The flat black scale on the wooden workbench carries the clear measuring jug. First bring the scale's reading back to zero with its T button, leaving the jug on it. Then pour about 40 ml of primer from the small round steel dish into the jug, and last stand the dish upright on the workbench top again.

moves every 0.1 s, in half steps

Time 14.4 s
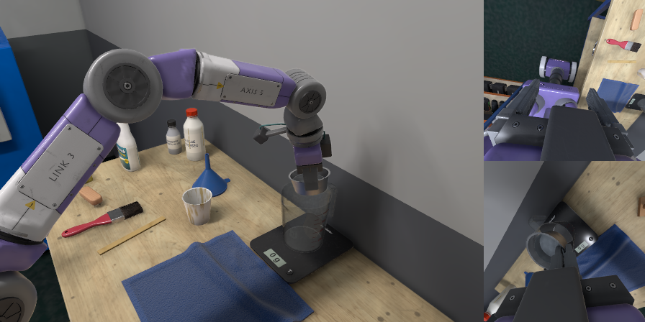C530 R535609410519597518495519402007e457538368 L340553373500600500583500556094e328513301

R519500488
R508498494499502497500
hold
hold
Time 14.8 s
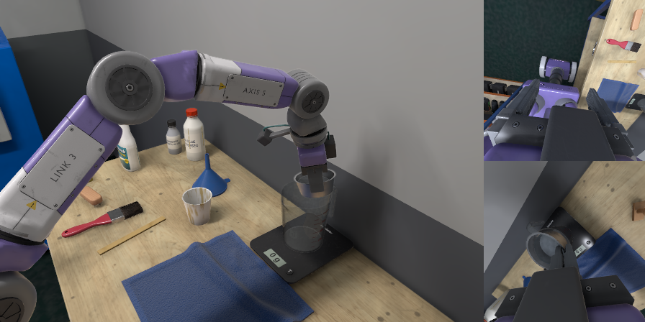C530 R536609409520597516495517402007e457539369 L340553373500600500583500556094e328513301

hold
hold
hold
hold
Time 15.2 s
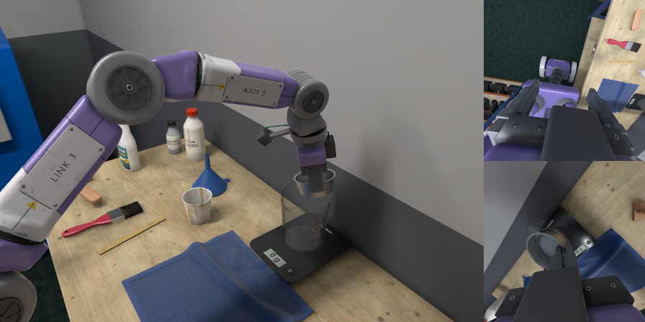C530 R536609409520597516495517402007e457538369 L340553373500600500583500556094e328513301

R500498500496500501500
R499498502491500501500
R499500502488500498500
R499500502486498493500
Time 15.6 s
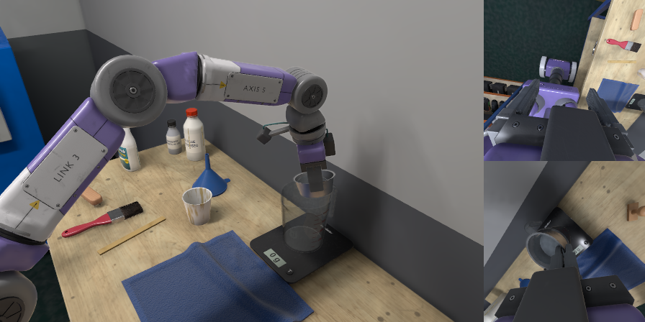C530 R536609409521597509495511401007e458540371 L340553373500600500583500556094e328513301

R499498502485498488500
R497496503485500488500
R497494501483500488500
R497494503483500488500
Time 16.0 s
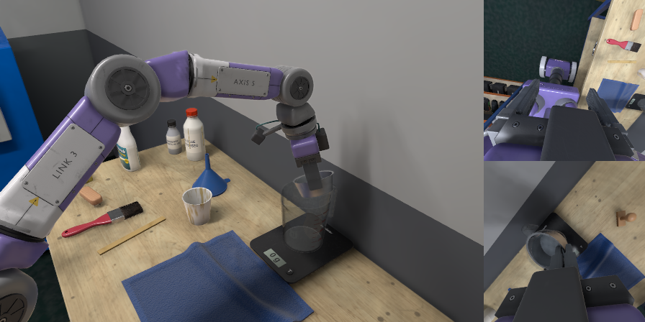C530 R536608410530596498496499400007e454541374 L340553373500600500583500556094e328513301

R497494503483500488500
R497494503483500488500
R498494506483500488500
R497494508483500488500
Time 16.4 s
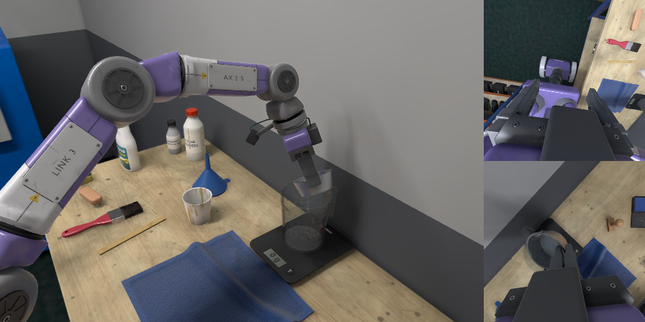C530 R535607411538591486495486401007e451543379 L340553373500600500583500556094e328513301

R495494507483500488500
R496492505484500490500
R496492505488500492500
R499494502492500493500
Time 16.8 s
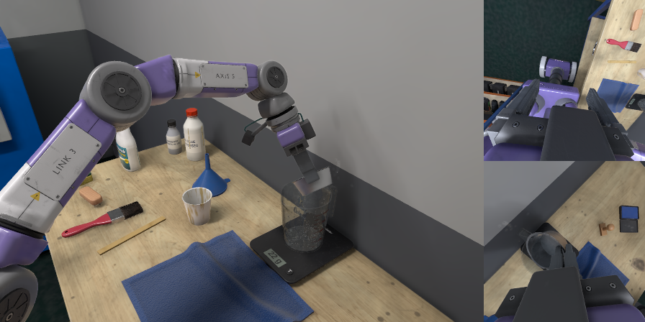C530 R534606412544587476494477403007e448546383 L340553373500600500583500556094e328513301

R497498501
hold
hold
hold
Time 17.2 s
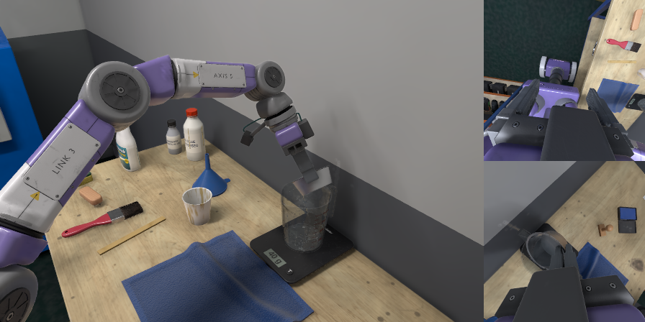C530 R534605412545586476494476403007e447546383 L340553373500600500583500556094e328513301

hold
R501500498503500503500
R501502496508500507500
R504506495515500512500
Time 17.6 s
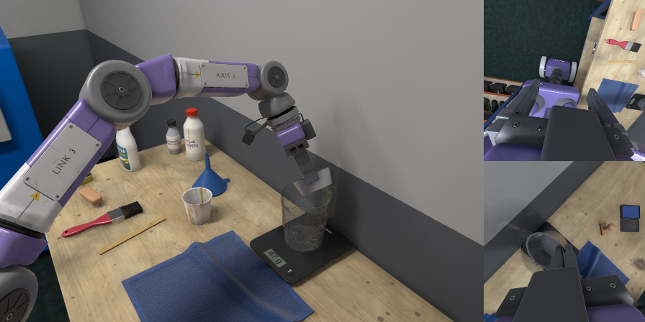C530 R535606412542588479495479402007e448546382 L340553373500600500583500556094e328513301

R505508493521500514500
R507508492524500517500
R505510493528500518500
R505510493529500521500
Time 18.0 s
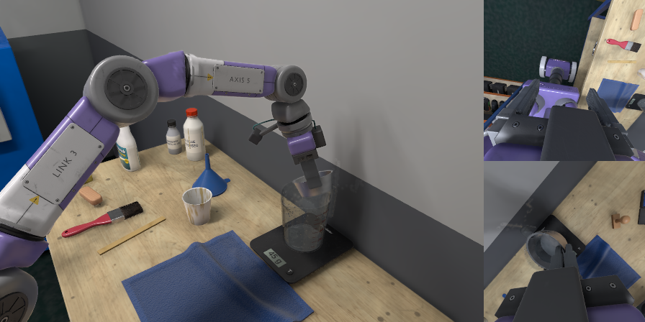C530 R536608410530595496496497400007e453542376 L340553373500600500583500556094e328513301

R501506496529500521500
R495504502529500519500
R482502510529498519500
R462500525528496518500
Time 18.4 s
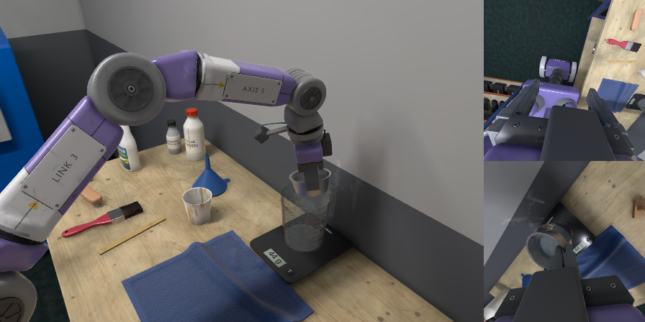C530 R533609411516597517496518402007e457539370 L340553373500600500583500557094e328513301

R442498539525496519500
R427500551523496519500
R419500556520494515500
R414500559515494512500
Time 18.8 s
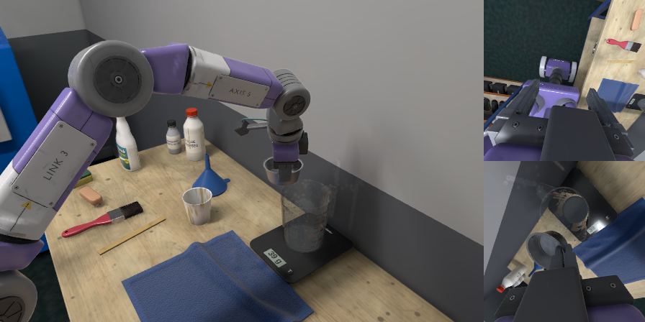C530 R518609422504594533496533406007e454534366 L340553373500600500583500556094e328513301

R411498560512494508500
R409500561506492506500
R409502561503492503500
R408502563500492500500
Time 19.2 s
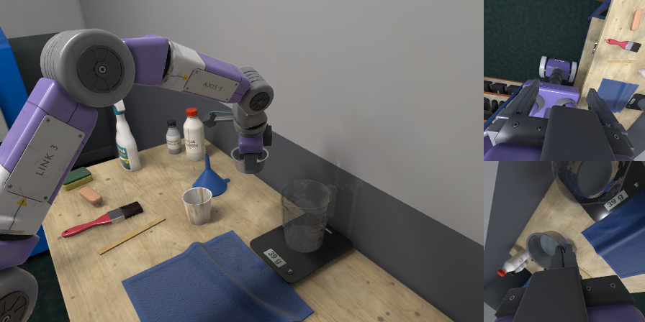C530 R498609436499593537500537407007e448529366 L340553373500600500583500556094e328513301

R406502563500494500500
R406502563500494500500
R407502561500492500500
R408502563500492500500
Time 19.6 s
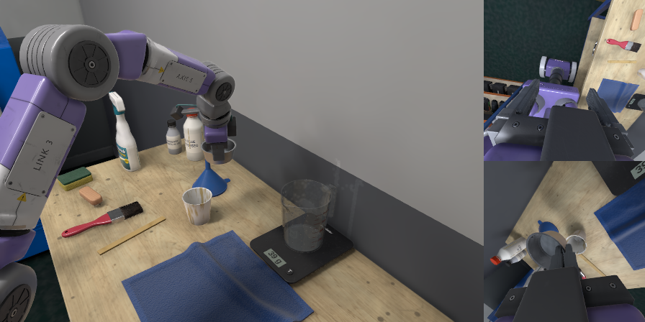C530 R479610449497593536505536407007e441528370 L340553373500600500583500556094e328513301

R408502563502494501500
R406502563502494501500
R406500563500492500500
R407502565500492500500
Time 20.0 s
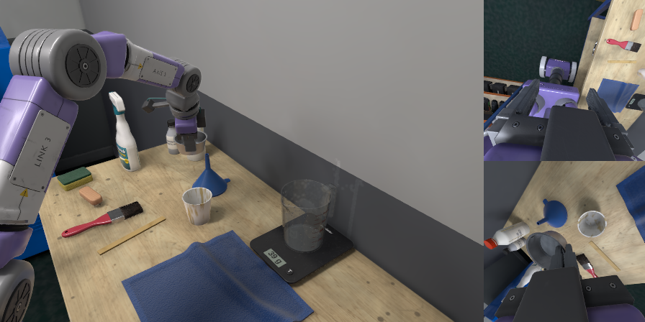C530 R459610463495593536510536407007e434531376 L340553373500600500583500556094e328513301

R408502563502494501500
R408502563502494501500
R411504562500492500500
R420518555500492500500
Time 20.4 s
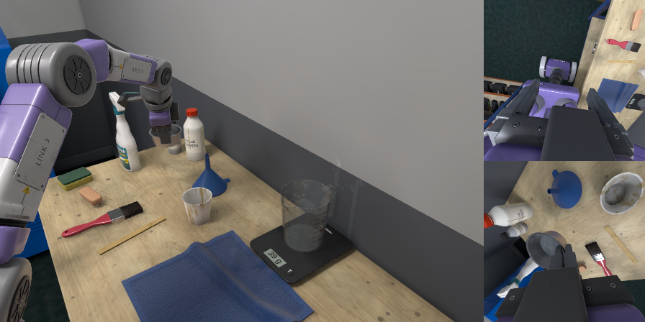C530 R439611476493593536515536408007e426537384 L340553373500600500583500556094e328513301

R433532547502494501500
R452552534502494501500
R466570524502494501500
R477582517500494500500
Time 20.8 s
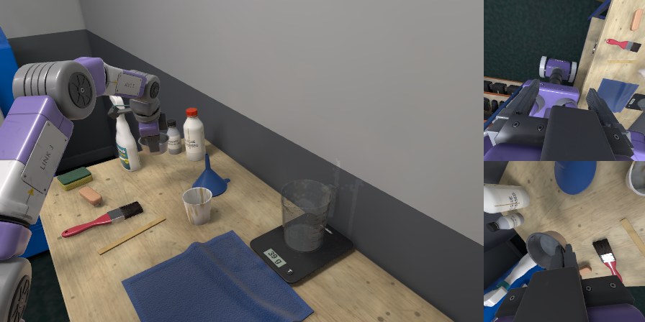C530 R430624483492593536519537409007e421545391 L340553373500600500583500556094e328513301

R480588514500494500500
R483590513
R483588513502496501500
R488580511500494500500
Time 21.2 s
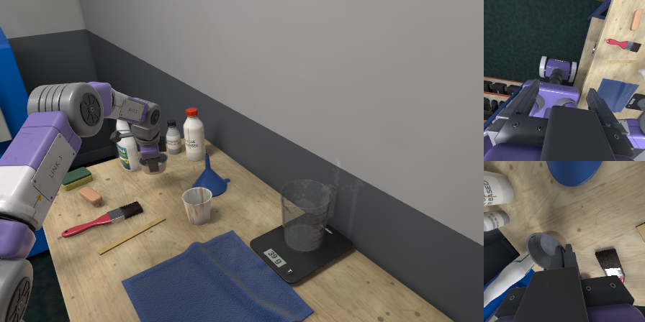C530 R426643486490593535522537410007e420556397 L340553373500600500583500556094e328513301

R488572509500496500500
R494560504
R496546501
R500532500
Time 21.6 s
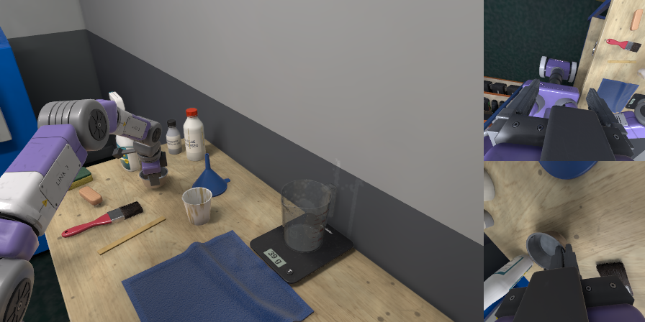C530 R425655487490593535523537410007e420565400 L340553373500600500583500556094e328513301

R500522500
R500512500
R500506500
hold
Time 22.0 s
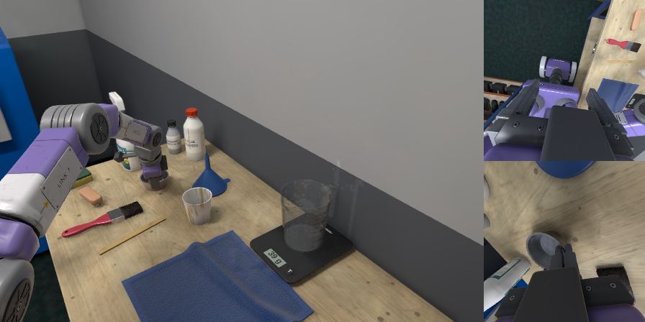C530 R425657487490593536523537410007e420567401 L340553373500600500583500556094e328513301

hold
hold
R500502500500500500519
hold
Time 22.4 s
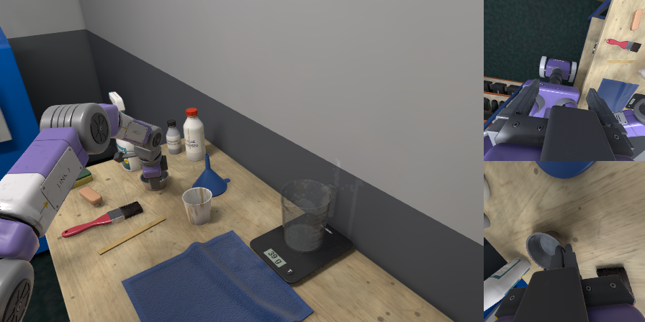C530 R425657487490593536523537410007e420567401 L340553373500600500583500556094e328513301

hold
hold
hold
hold
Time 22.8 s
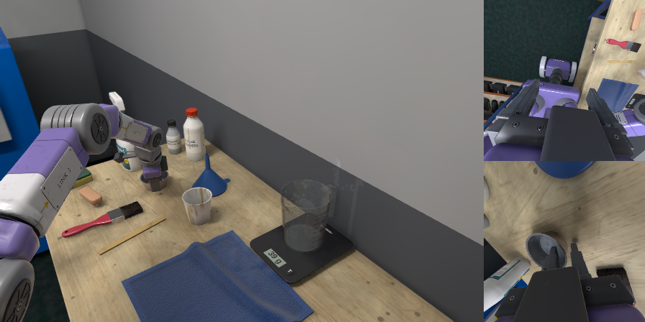C530 R425657487490593536523537410026e420567401 L340553373500600500583500556094e328513301

R501496498
R501490496
R502480494
R503470491
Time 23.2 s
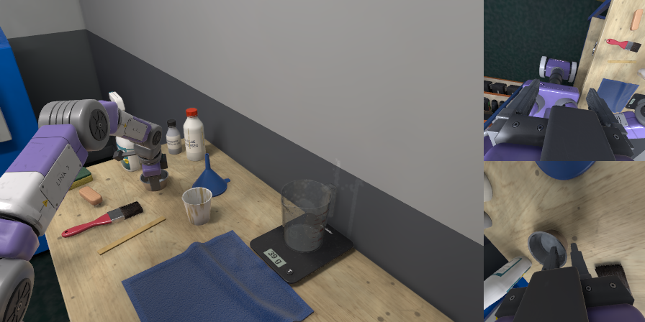C530 R425655486490593536523537410026e420565400 L340553373500600500583500556094e328513301

R504456489
R503442491
R502432494
R499426497
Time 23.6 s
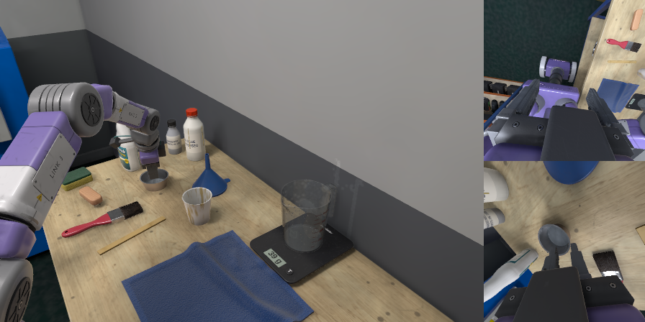C530 R426642484490593536523537410026e420556397 L340553373500600500583500556094e328513301

R498434499
R500452500
R502474501
R499490502
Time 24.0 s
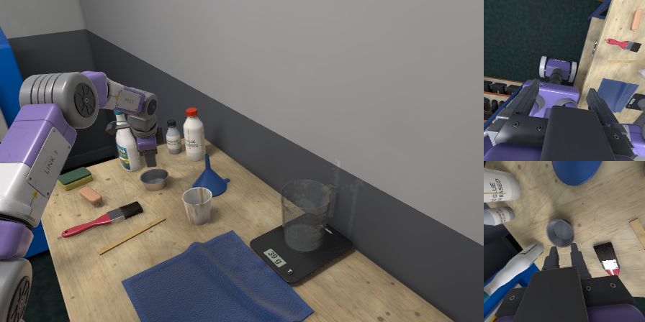C530 R426633484490593536523537410026e420551394 L340553373500600500583500556094e328513301

hold
hold
hold
hold
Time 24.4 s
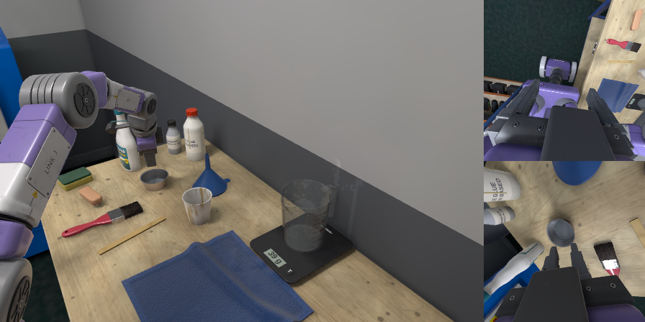C530 R425633484490593536523537410026e420551394 L340553373500600500583500556094e328513301

hold
hold
hold
hold
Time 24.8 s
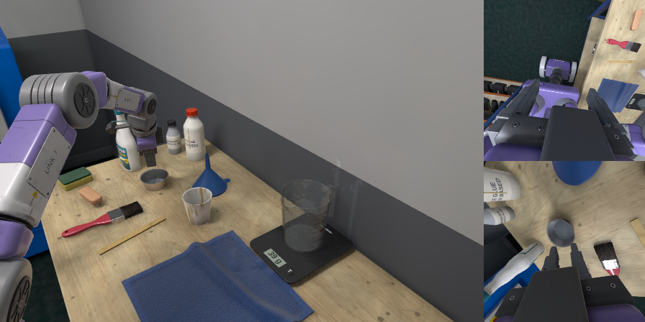C530 R425633484490593536523537410026e420551394 L340553373500600500583500556094e328513301

hold
hold
hold
hold
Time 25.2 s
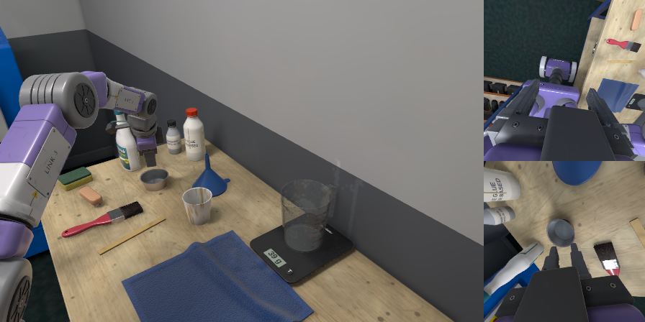C530 R425633484490593536523537410026e420551394 L340553373500600500583500556094e328513301

hold
hold
hold
hold
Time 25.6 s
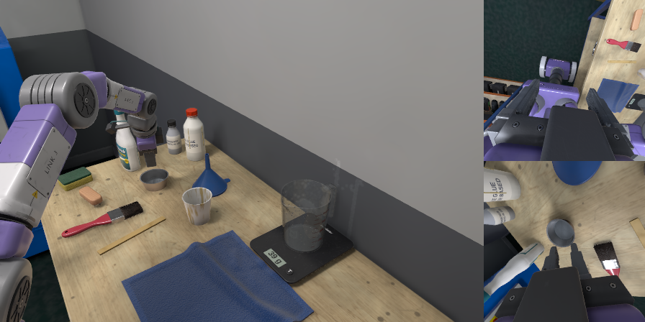C530 R425633484490593536523537410026e420551394 L340553373500600500583500556094e328513301

done
